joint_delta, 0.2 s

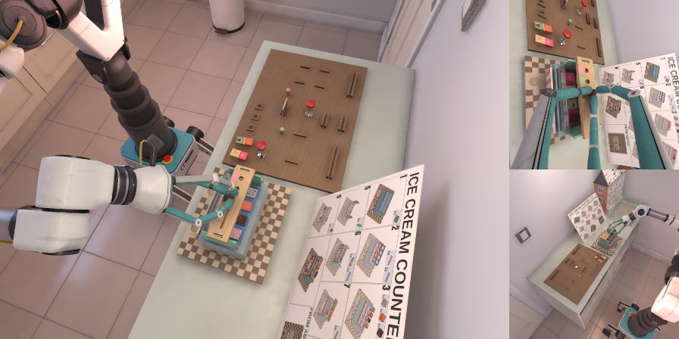R joints 33 82 -22 103 -74 53 -148, 603 -326 1017, 59 48 -65, 80 -48 37, 9, tips 0 -11 199, 9 5 199, -10 5 199. Torso joints 296. Base. Camera 776 -541 1615, -22 43 -88, 92 40 -4

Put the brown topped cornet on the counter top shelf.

R497500499499501497497491t500505498i493496497m507495497
